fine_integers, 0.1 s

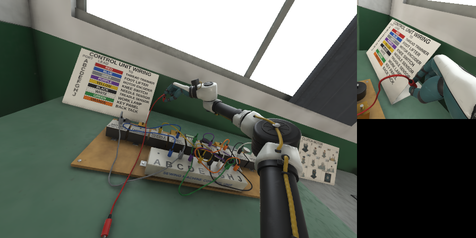R 666 -535 187, 42 34 -84, 91 -12 40, 2, tips 15 35 124, 16 59 126, 7 45 63, -11 42 57, -22 42 52. Base. Head -52 10. Camera 267 -78 372, 48 -78 -41, -72 -61 33
66551,-53478,18703,21494,20577,8681,205,1533,3479,12416,1601,5902,12553,687,4466,6336,-1060,4249,5680,-2222,4193,5181,0,0,0,-9137,1690

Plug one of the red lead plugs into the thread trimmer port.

65633,-52374,20051,22009,20318,9786,1,1631,4171,12228,1710,5206,12356,684,4471,6334,-1077,4267,5662,-2147,4142,5139,5,-2,2,-9130,1699
